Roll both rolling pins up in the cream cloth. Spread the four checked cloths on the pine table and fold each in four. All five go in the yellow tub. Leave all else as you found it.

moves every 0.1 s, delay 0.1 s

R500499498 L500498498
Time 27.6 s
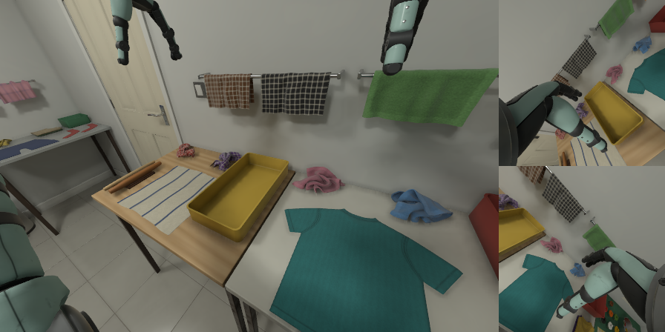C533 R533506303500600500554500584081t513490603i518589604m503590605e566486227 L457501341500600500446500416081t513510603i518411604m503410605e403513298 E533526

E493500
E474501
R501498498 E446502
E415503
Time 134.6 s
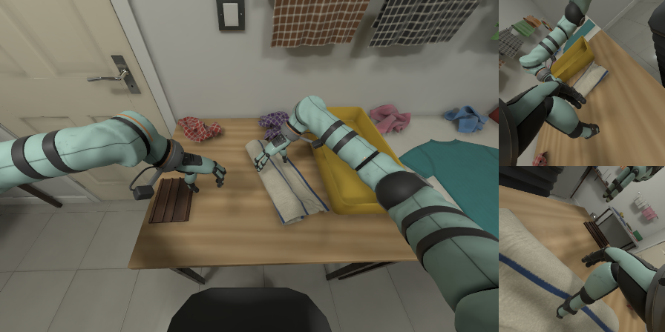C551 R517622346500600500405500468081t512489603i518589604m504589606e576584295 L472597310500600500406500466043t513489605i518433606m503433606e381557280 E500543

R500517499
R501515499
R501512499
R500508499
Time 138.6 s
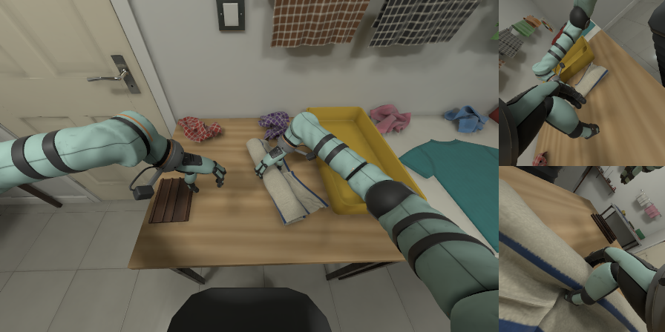C551 R517634346500600500405500468051t513510604i518573605m504574605e573588293 L472597310500600500406500466043t513489605i518433606m503433606e381557280 E500543

R500493499
R500492498
R500491498
R501490499
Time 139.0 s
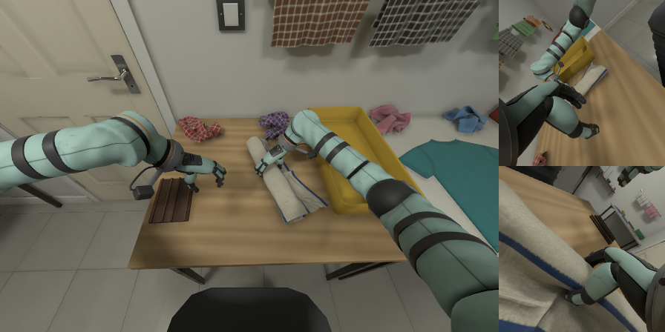C551 R517632346500600500405500468051t513510604i518573605m504574605e574588293 L472597310500600500406500466043t513489605i518433606m503433606e381557280 E500543

R501488499
R500487499
R500487499
R500486499
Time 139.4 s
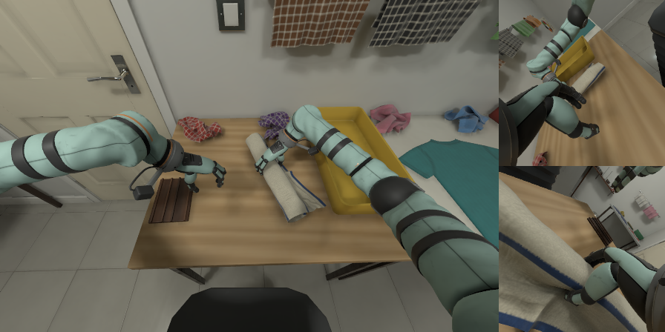C551 R517628346500600500405500468051t513510604i518573605m504574605e575586294 L472597310500600500406500466043t513489605i518433606m503433606e381557280 E500543

R500485498
R501486498
R501488499
R500490499
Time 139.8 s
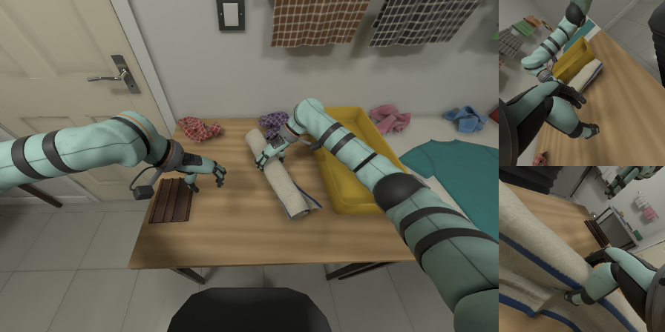C551 R517623346500600500405500468051t513510604i518573605m504574605e576584295 L472597310500600500406500466043t513489605i518433606m503433606e381557280 E500543

hold
hold
hold
hold
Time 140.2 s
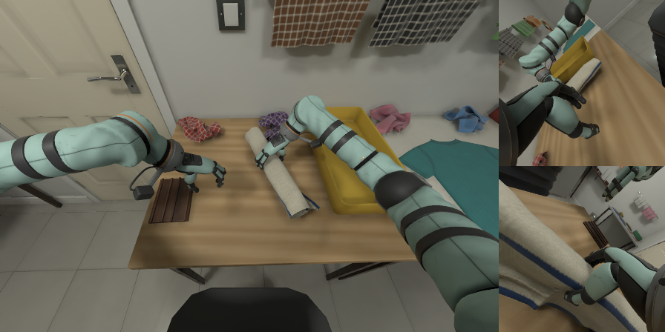C551 R517621346500600500405500468051t513510604i518573605m504574605e576583295 L472597310500600500406500466043t513489605i518433606m503433606e381557280 E500543

hold
hold
hold
hold
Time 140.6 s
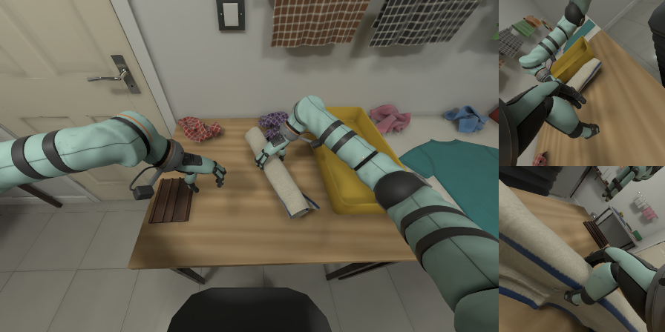C551 R517621346500600500405500468051t513510604i518573605m504574605e576583295 L472597310500600500406500466043t513489605i518433606m503433606e381557280 E500543

hold
hold
R501493499
R501488499
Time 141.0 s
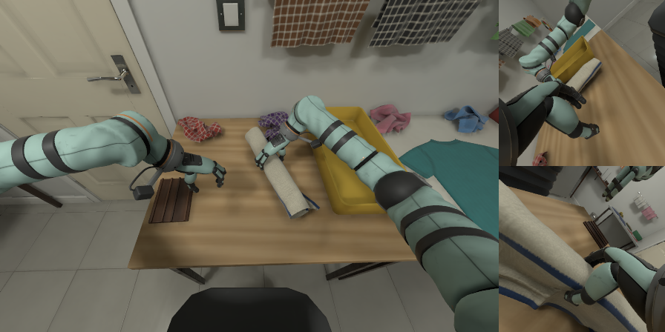C551 R517621346500600500405500468051t513510604i518573605m504574605e576583295 L472597310500600500406500466043t513489605i518433606m503433606e381557280 E500543

R501484499
R501481499500501500500
R502480499500502500500
R503480500500503500500
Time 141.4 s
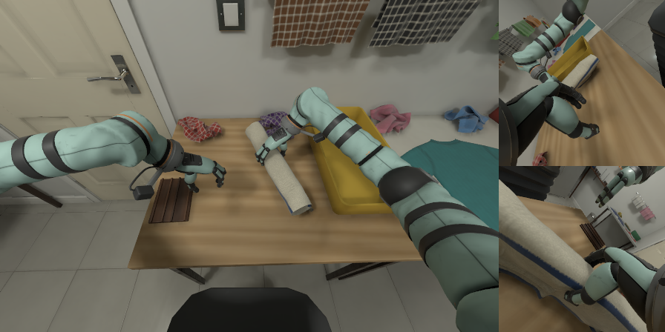C551 R517614347500600500405500469051t513510604i518573605m504574605e578580296 L472597310500600500406500466043t513489605i518433606m503433606e381557280 E500543

R504481501499504500500
R504481502500505500500
R507480504500506500500
R509481505500507500500
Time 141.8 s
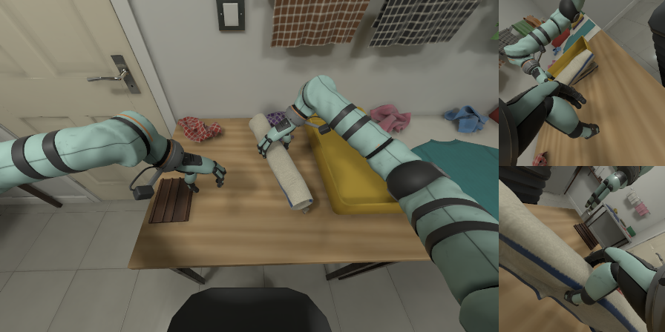C551 R519606348500600500403500476051t513510604i518573605m504574605e580576297 L472597310500600500406500466043t513489605i518433606m503433606e381557280 E500543

R510484506500507500500
R511486507500507500500
R511489507500507500500
R512491508500507500500
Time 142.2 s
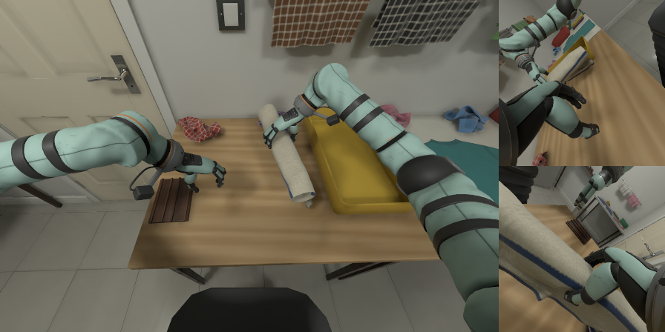C551 R523601351500600500401500486051t513510604i518573605m504574605e583573297 L472597310500600500406500466043t513489605i518433606m503433606e381557280 E500543

R513492509500506500500
R513493510500506500500
R511495508500505500500
R509497506
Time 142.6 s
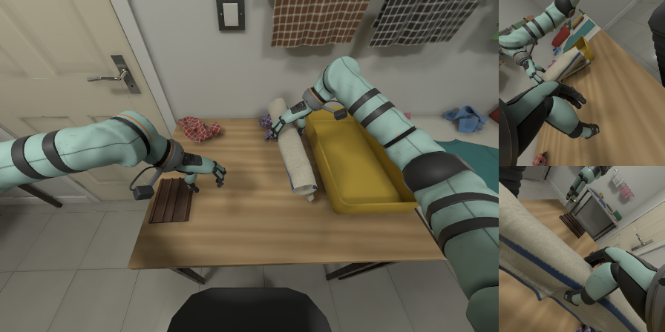C551 R529598356500600500400500496051t513510604i518573605m504574605e585570297 L472597310500600500406500466043t513489605i518433606m503433606e381557280 E500543

R505497503501501499500
hold
hold
R500498498
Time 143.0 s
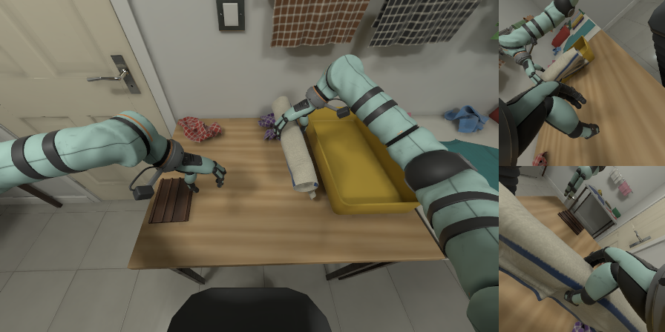C551 R531598357500600500400500497051t513510604i518573605m504574605e585570297 L472597310500600500406500466043t513489605i518433606m503433606e381557280 E500543

hold
hold
hold
hold
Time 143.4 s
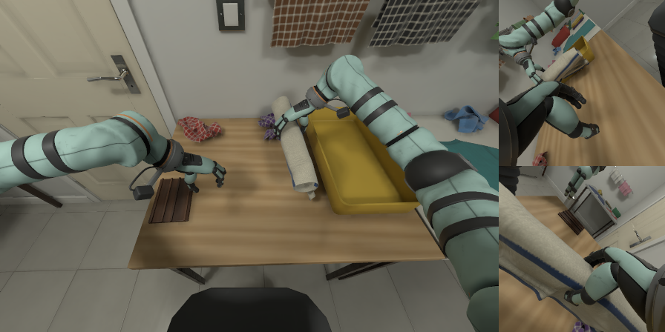C551 R531598357501600501400501497051t513510604i518573605m504574605e585570297 L472597310500600500406500466043t513489605i518433606m503433606e381557280 E500543

hold
B500498500
B500496500
B500495500
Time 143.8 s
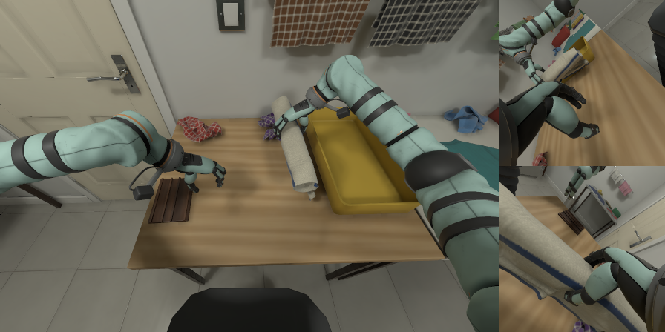C551 R531598357501600500400501497051t513510604i518573605m504574605e586570297 L473597310500600500406500466043t513489605i518433606m503433606e382557280 E500543

B501494500
B501493500
B500492500
B500491500
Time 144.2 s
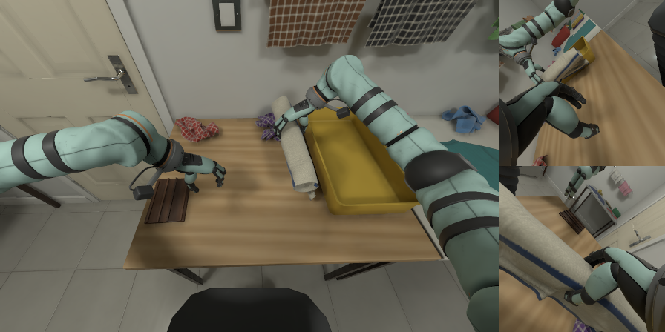C551 R531598357501600500400501497051t513510604i518573605m504574605e585570297 L472597310500600500406500466043t513489605i518433606m503433606e381557280 E500543

B501490500
B501490500
B501490500
B500490500
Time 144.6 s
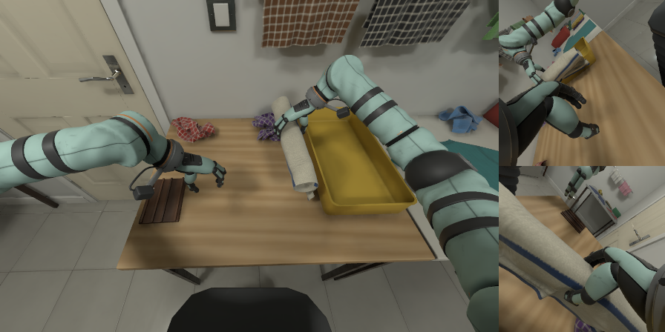C551 R531598357500600500400501497051t513510604i518573605m504574605e585570297 L472597310500600500406500466043t513489605i518433606m503433606e381557280 E500543

B500491501
B501492501
B501493500
B500494500
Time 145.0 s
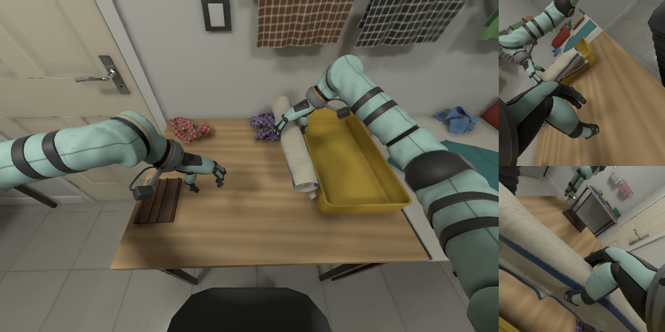C551 R531598357500600501400500497051t513510604i518573605m504574605e585570297 L472597310500600500406500466043t513489605i518433606m503433606e381557280 E500543

B500496500
B500497500
hold
hold
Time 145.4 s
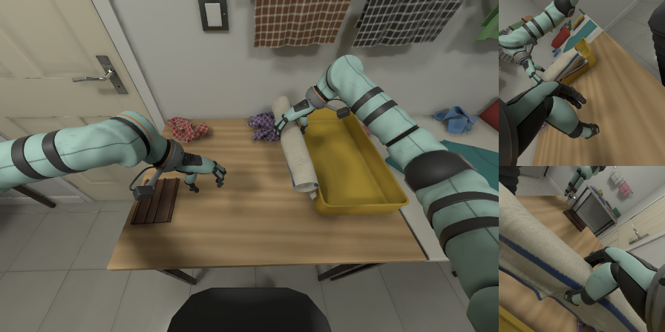C551 R531598357500600501400500497051t513510604i518573605m504574605e585570297 L472597310500600500406500466043t513489605i518433606m503433606e381557280 E500543

B500498500
B501496500
B501495500
B500494500
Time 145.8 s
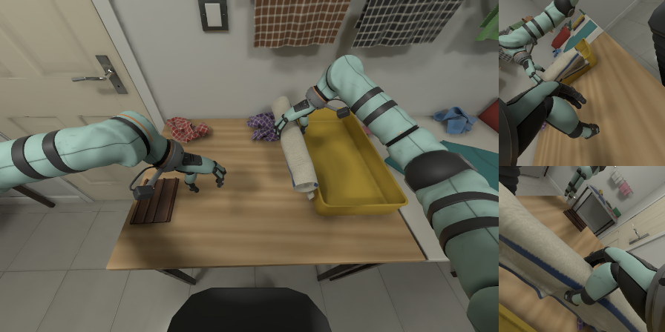C551 R531598357501600501400501497051t513510604i518573605m504574605e586570297 L473597310500600500406500466043t513489605i518433606m503433606e381557280 E500543

B500492500
B501491500
B501491500
B500491500
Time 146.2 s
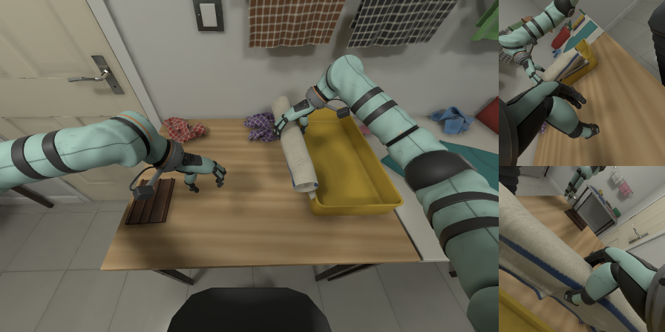C551 R531598357501600501400501497051t513510604i518573605m504574605e585570297 L472597310500600500406500466043t513489605i518433606m503433606e381557280 E500543

B500490500
B501490500
B501490500
B501491500
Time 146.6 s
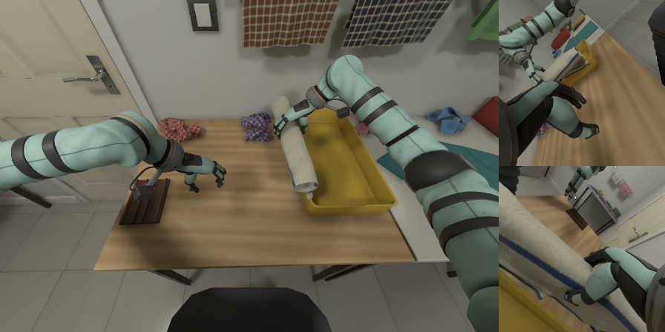C551 R531598357501600501400501497051t513510604i518573605m504574605e585570297 L472597310500600500406500466043t513489605i518433606m503433606e381557280 E500543

B500492500
B500493500
B500495501
B501496501
